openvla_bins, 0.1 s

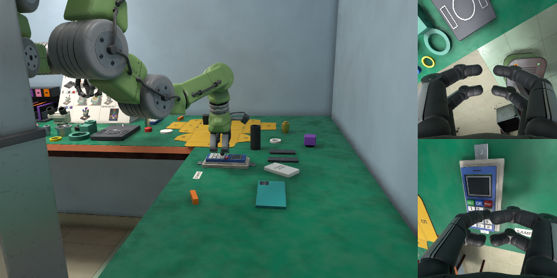R 43 42 1132, 7 86 51, -16 51 -85, 0, tips 1 -1 147, 18 11 108, -18 11 108, -18 -11 108. L -464 -162 1367, 4 96 27, 76 15 -64, 15, tips 18 16 131, 18 -15 131, -18 -14 130, -18 15 130. Base. Camera 398, -3 -96 -27

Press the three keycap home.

128 135 128 128 128 128 0 128 128 128 128 128 128 128 128 128 128 128 128 128 128 128 128 128 128 31 128 128 128 128 128 128 128 128 128 128 128 128 128 128 128
